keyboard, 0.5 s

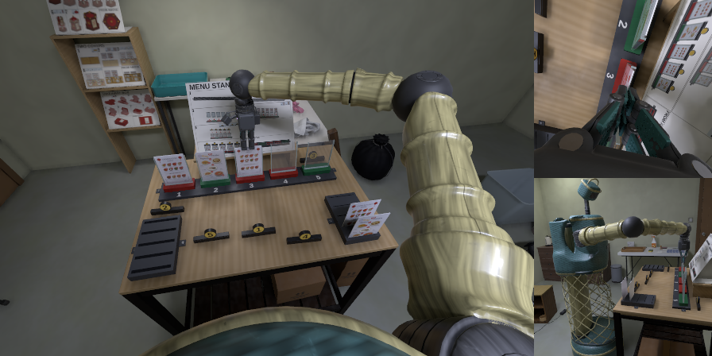R -75 507 708, 0 100 0, -17 0 99, 1. Base. Head -19 44. Camera 672, 0 69 72, 100 0 0

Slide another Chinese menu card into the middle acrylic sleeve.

> f1 w1 z15
